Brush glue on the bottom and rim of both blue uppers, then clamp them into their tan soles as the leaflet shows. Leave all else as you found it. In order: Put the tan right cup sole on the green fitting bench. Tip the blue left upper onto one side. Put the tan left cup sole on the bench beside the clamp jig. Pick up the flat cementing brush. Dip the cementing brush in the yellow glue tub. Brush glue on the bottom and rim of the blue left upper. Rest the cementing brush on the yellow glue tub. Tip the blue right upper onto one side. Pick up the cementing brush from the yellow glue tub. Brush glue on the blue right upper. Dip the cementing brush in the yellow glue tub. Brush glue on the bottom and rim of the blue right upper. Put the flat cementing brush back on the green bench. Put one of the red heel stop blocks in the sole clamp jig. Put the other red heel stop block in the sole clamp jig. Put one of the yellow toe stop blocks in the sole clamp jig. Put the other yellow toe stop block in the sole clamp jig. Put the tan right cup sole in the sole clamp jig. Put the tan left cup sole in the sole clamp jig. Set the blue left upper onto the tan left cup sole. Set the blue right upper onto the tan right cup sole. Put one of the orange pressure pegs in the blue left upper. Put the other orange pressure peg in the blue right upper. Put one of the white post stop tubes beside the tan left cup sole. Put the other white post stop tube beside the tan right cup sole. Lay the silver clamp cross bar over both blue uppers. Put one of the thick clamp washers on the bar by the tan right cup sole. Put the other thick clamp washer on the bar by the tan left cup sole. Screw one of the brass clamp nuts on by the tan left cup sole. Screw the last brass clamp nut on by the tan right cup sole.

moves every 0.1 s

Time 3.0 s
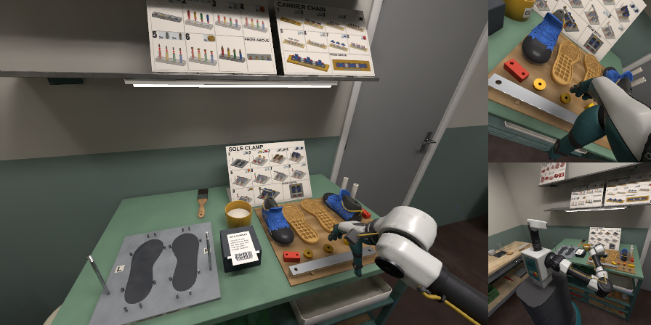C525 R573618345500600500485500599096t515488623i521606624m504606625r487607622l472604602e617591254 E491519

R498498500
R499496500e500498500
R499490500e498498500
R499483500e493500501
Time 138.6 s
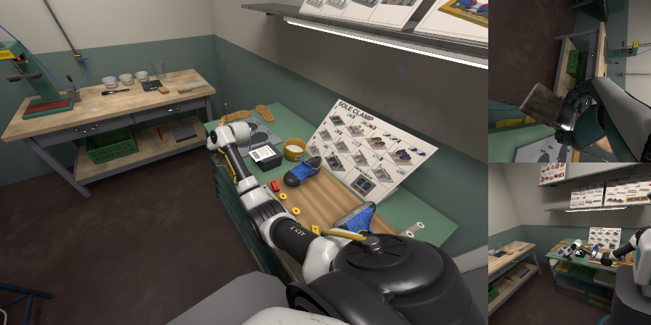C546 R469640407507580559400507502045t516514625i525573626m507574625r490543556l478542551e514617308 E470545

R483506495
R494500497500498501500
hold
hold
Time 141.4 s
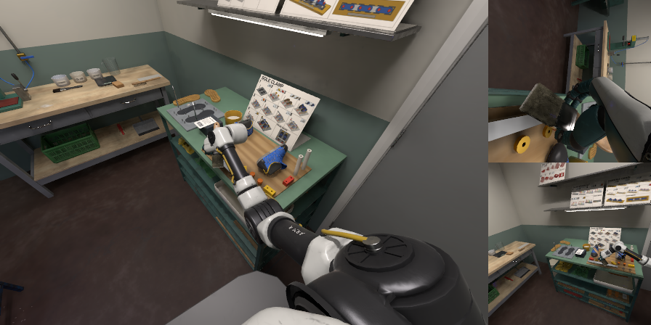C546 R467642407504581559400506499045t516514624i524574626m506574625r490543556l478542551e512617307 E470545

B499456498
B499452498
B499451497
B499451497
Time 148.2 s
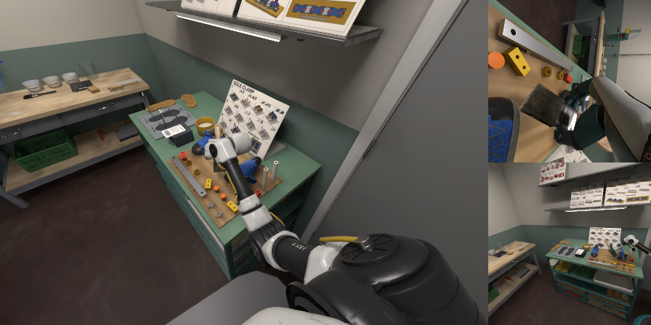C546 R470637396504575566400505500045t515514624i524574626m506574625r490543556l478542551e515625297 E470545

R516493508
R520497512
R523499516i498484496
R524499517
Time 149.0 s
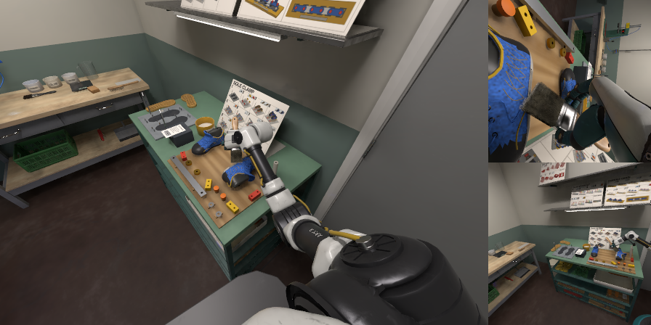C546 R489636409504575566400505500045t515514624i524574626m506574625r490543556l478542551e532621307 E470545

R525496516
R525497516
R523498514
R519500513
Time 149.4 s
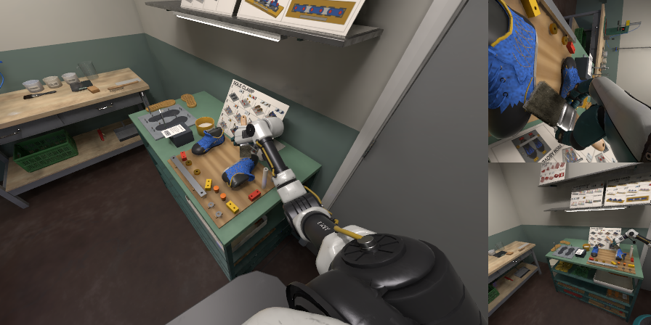C546 R499636416504575566400505500045t515514624i524574626m506574625r490543556l478542551e539616312 E470545

R512502516
R507504517
R508504510
R512503499
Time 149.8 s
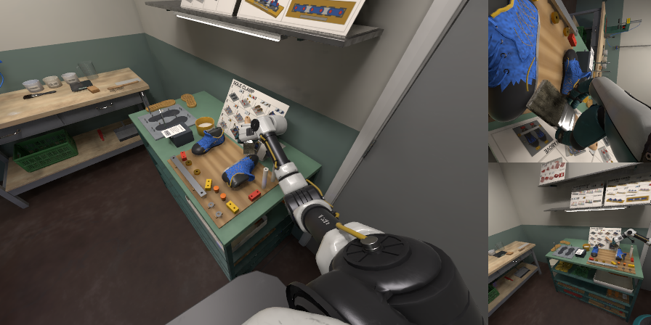C546 R503638422504575566400505500045t515514624i524574626m506574625r490543556l478542551e540612316 E470545

R510499491
R503494487
R493491488
R486492489
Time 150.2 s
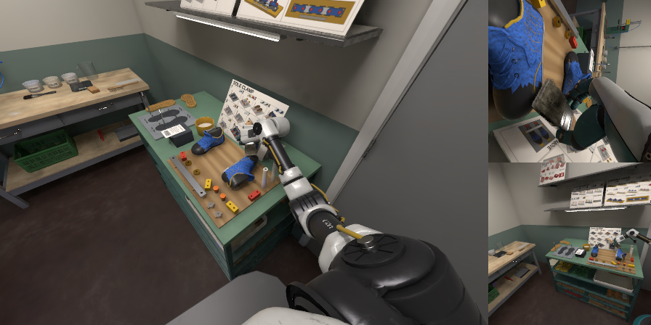C546 R503637418504575566400505500043t515515624i524574626m506572625r490543556l478542551e543615314 E470545

R479492490t504530493i497483496m500487496
R478491491
R480488500
R485485510
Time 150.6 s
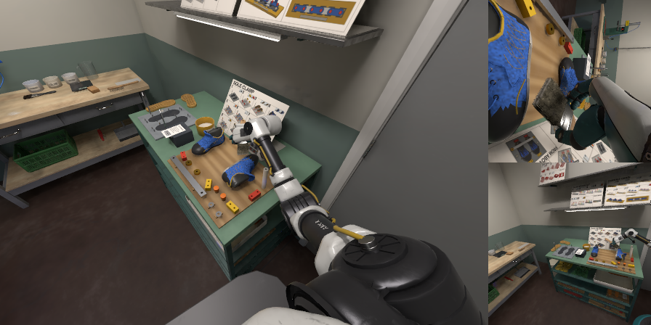C546 R495633417504575566400505500043t516515624i524575626m506572625r490543556l478542551e537616313 E470545

R492489509
hold
hold
hold
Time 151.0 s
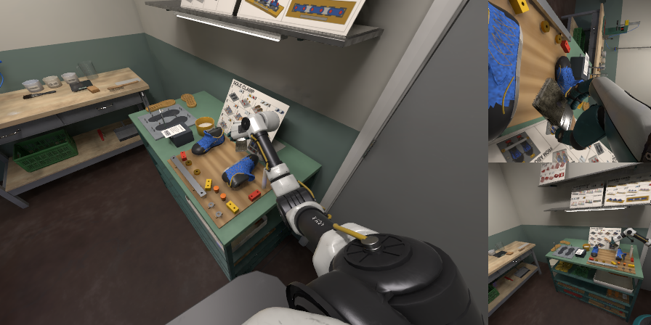C546 R494632419504575566400505500043t516515624i524575626m506572625r490543556l478542551e534614315 E470545

hold
R499503499
R499507499
R499506499
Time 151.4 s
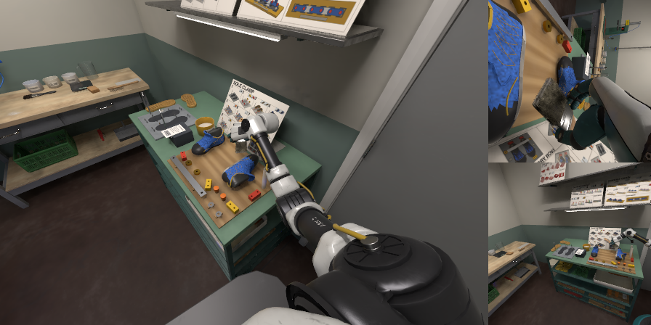C546 R494634419504575566400505500043t516515624i524575626m506572625r490543556l478542551e534614315 E470545

hold
hold
R500497498
hold
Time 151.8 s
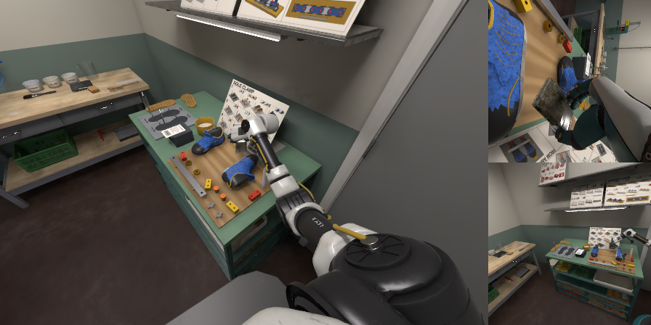C546 R494634419504575566400505500043t516515624i524575626m506572625r490543556l478542551e534614315 E470545

B500503500
B499513501
B498526502
B497538502
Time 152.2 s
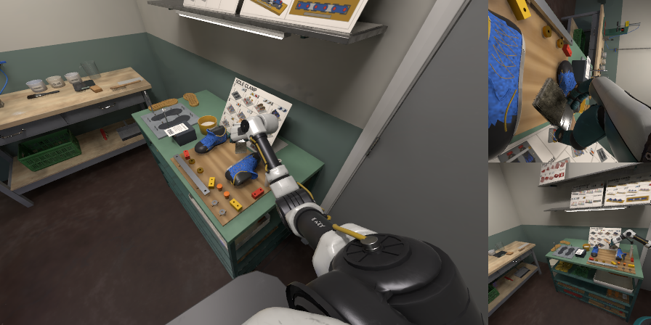C546 R492635418504575566400505500043t516515624i524575626m506572625r490543556l478542551e533614314 E470545

B496548502
Rt501531493i498482496 B496555503
B495558503
B495556503
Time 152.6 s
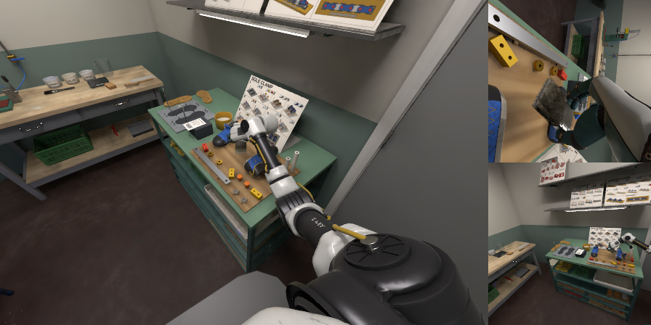C546 R494634418504575566400506500044t515515624i524574626m506573625r490543556l478542551e537614317 E470545

B496551503
B497542503
B497532502
B498519501
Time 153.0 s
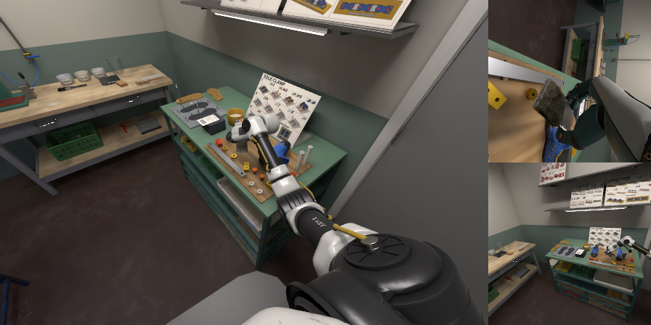C546 R495634419504575566400506500044t514515624i524574626m506573625r490543556l478542551e537614317 E470545

B501506501
B507499504
Rt504531493 B515496508
B524495513
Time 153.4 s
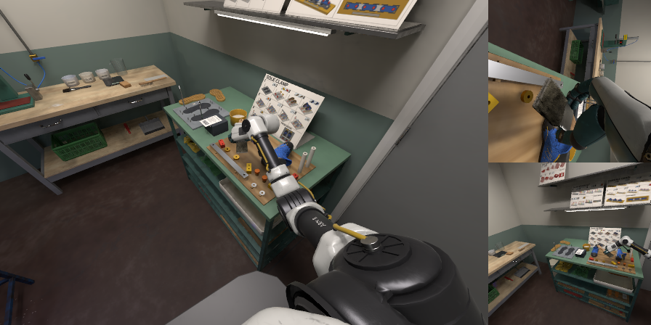C546 R494634420504575566400505500044t515515624i524575626m506573625r490543556l478542551e534614315 E470545

B532495517
B538494521
B541494523
B543493523
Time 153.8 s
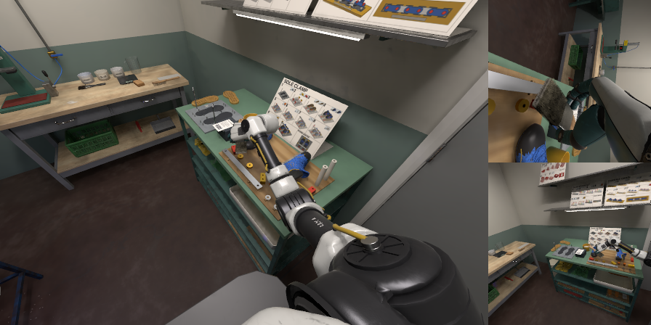C546 R494634419504575566400505500044t515515624i524575626m506572625r490543556l478542551e535614312 E470545

B543493523
B540493522
B536494520
B530495516
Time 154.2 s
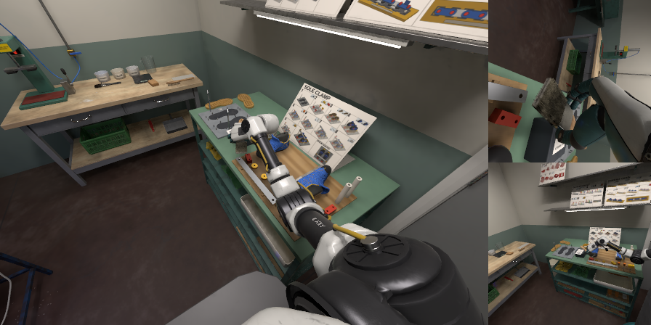C546 R494635418504575566400505500044t515515624i524575626m506572625r490543556l478542551e535614312 E470545

B522497512
B513498507
hold
hold
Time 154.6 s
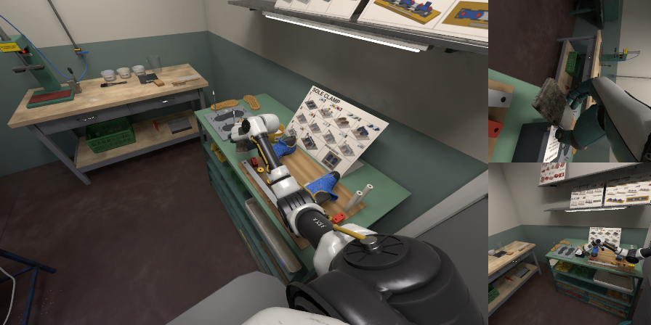C546 R494634418504575566400505500044t515515624i524575626m506572625r490543556l478542551e535614313 E470545

hold
hold
hold
hold
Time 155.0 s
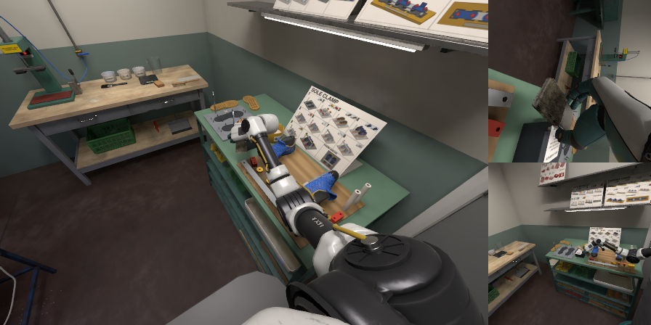C546 R494634419504575566400505500044t515515624i524575626m506572625r490543556l478542551e534614315 E470545

hold
hold
hold
hold
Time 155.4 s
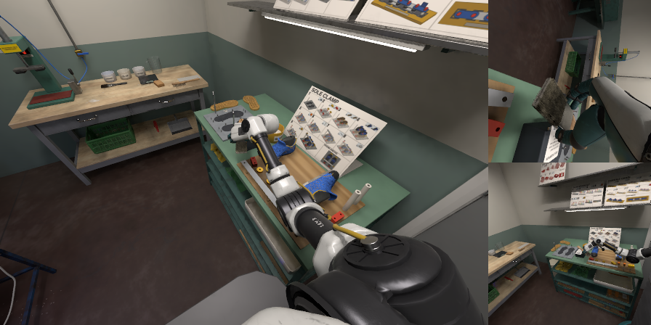C546 R494634419504575566400505500044t515515624i524575626m506572625r490543556l478542551e534614315 E470545

R502498498499505502500
R505498498497511505500
R509498497496518509500
R513497497495524511500
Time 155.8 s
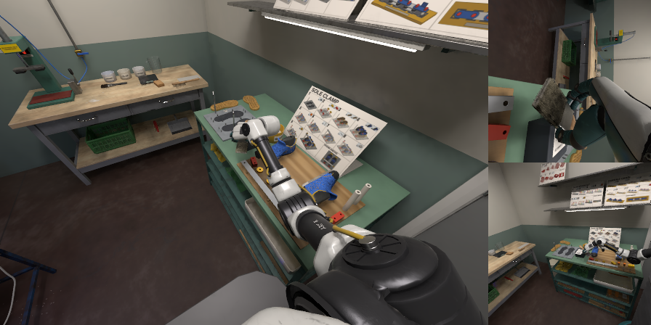C546 R497635418509579561402497519044t515515624i524575626m506572625r490543556l478542551e535616313 E470545

R516497496493529514500
R516496496493532517500
R516496496494534519500
R516496495495535520500
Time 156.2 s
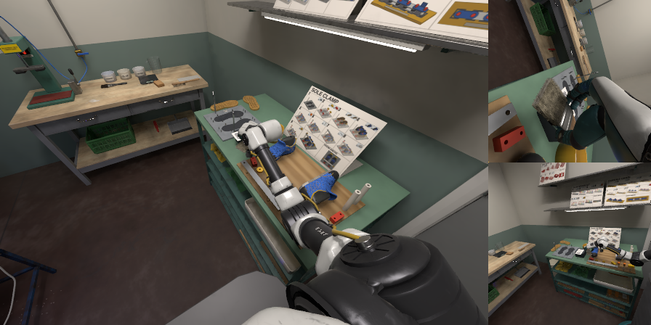C546 R504634417513587547424478562044t516515624i524575626m506572625r490543556l478542551e538620308 E470545

R516496495496535521500
R517497495497535521500
R517499495497536521500
R517500495497536520500
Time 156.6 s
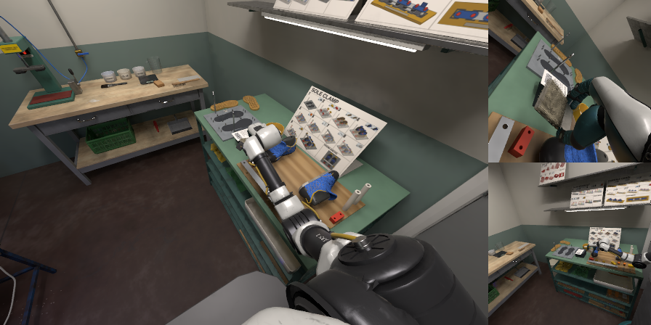C546 R511634415507593537472466590043t513515624i524574626m507573625r490543556l478542551e538623304 E470545

R519501495497536519500
R520500496498537518500
R520501495499538518500
R520501495500538518500
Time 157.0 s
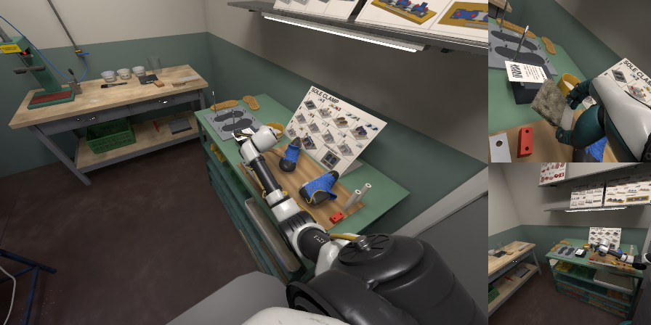C546 R519635413500594533531469590044t515515624i524575626m507573625r490543556l478542551e536624303 E470545

R520499495500538517500
R520499495501537517500
R520500495501537517500
R520500496502537517500
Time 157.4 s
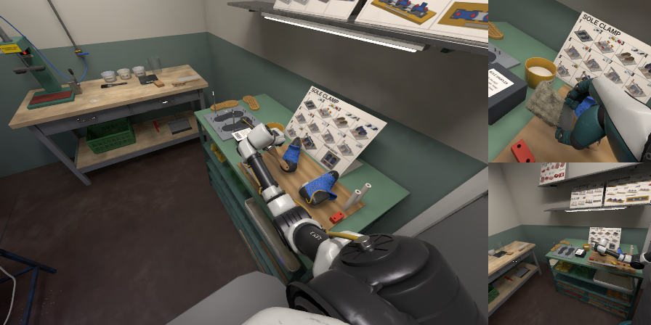C546 R528636412495593535578481559044t515515625i524574626m506572625r490543556l478542551e533622306 E470545

R519499496502537517500
R519499496503537516500
R519499497503537516500
R518500497504538516500
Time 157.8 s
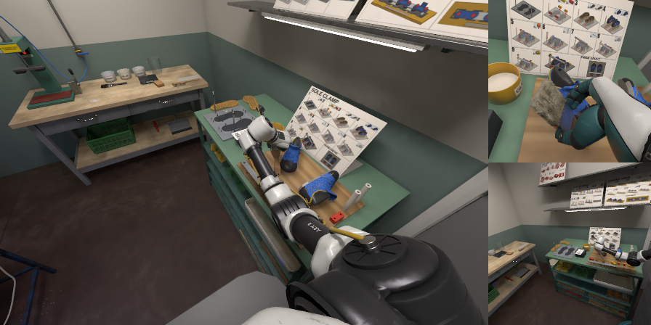C546 R536636411494590543599502510044t515515625i524574626m507572625r490543556l478542551e530617311 E470545

R518501497504538515500
R518502497504538515500
R518503498505538514500
R517503497505536512500
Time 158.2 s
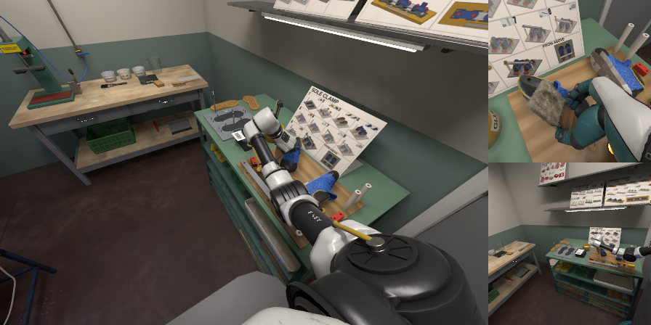C546 R544638411502587550588523458044t515515625i524574626m507572625r490543556l478542551e529610319 E470545

R515502496504533510500
R513501496503528508500
R510500497502521506500
R507500497502515504500
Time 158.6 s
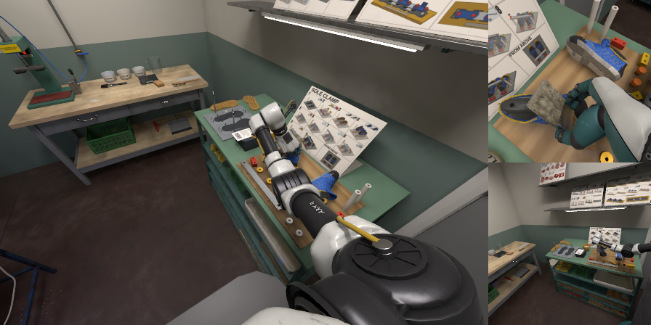C546 R549639410511585551564533430044t515515625i524574626m507572625r490543556l478542551e530603324 E470545

hold
R501498498500502500500
hold
R499498498
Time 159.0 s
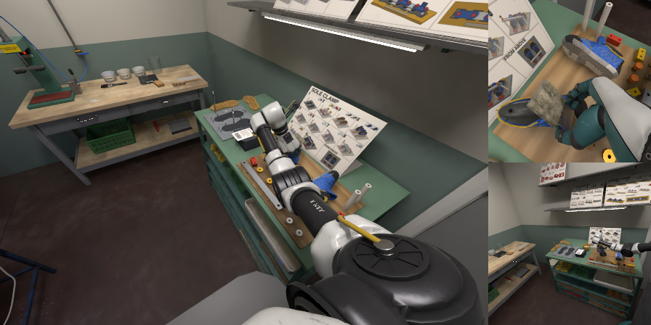C546 R550639410512585551560534428044t515515625i524574626m507572625r490543556l478542551e530601325 E470545

hold
R501498499500497500500
R503498501498493501500
R506499503496486502500m499488496
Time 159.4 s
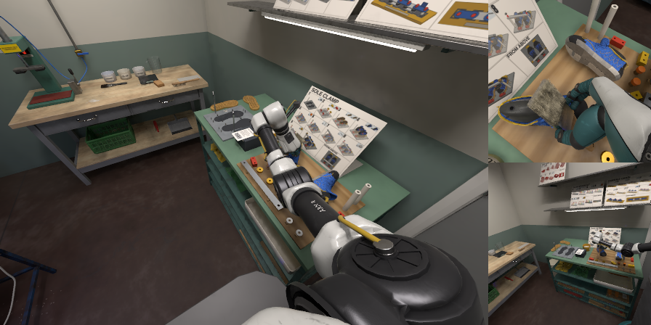C546 R551639410508587550565533431044t516515625i524574626m506572625r490543556l478542551e531602325 E470545

R507499505495480502500
R509499505494474502500
R510498505493469502500
R510499504493465501500
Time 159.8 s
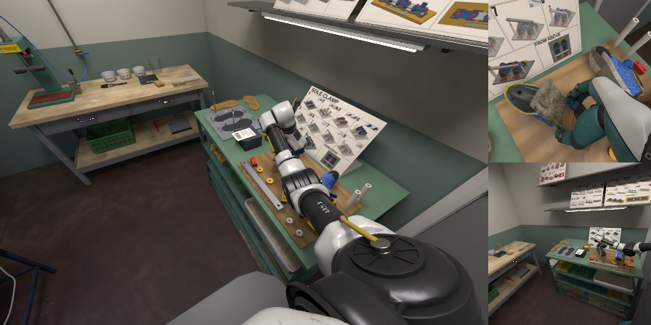C546 R554640413487591540586531459044t516515625i523575626m506572625r490543556l478542551e537603324 E470545

R509500501493462499500
R507500498494462497500
R506501496495462495500
R505501493496463494500
